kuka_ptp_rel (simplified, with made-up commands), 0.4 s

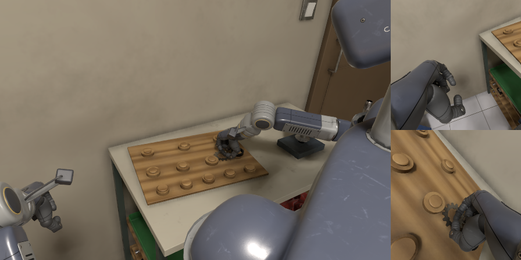R joints 66 70 -89 105 47 -67 42, 516 -264 812, 0 0 -100, 100 -1 0, 0, tips 18 39 106, 19 52 108, 7 43 71, -10 40 63, -21 39 57. L joints 66 52 -46 100 67 -86 5, 502 302 912, 6 -33 -94, -98 15 -11, 11, tips 17 -28 107, 18 -65 108, 6 -44 74, -10 -40 66, -21 -39 60. Torso joints 462. Base. Camera -21 383 1405, 63 -58 -51, -66 -75 4

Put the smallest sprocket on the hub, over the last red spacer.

R: PTP_REL {A1 -0.79, A2 0.40, A3 0.80, A4 -0.01, A5 -0.26, A6 -1.52, A7 1.73}
R: GRIP(0.5)
R: SET_thumb({thumb_x 0.2, thumb_y -3.3, thumb_z 0.6})
R: SET_index({index_x -0.7, index_y 4.9, index_z 0.2})
